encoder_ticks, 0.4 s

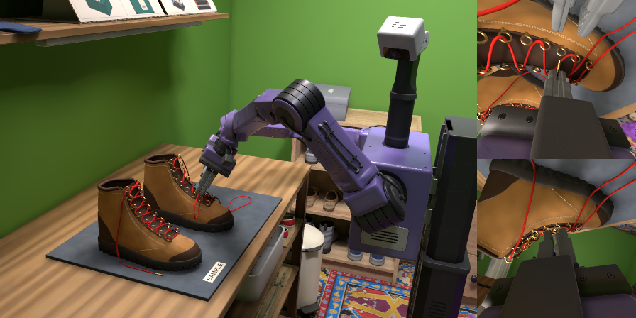R joints 83 35 105 86 -46 -64 122, 578 15 135, 10 81 -57, -85 -23 -47, 12. L joints 143 10 42 98 -47 -72 12, 559 106 124, 41 25 -88, -85 -23 -47, 3. Torso joints 602. Base. Camera 58 1267 671, 30 -89 -34, -94 -33 4
2990,2444,3242,3030,1521,1316,3433,12,3679,2161,2522,3165,1513,1225,2184,3,602,0,0,2048

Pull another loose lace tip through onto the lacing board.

2987,2431,3238,3022,1512,1325,3432,12,3664,2155,2529,3151,1511,1212,2189,0,601,0,0,2048
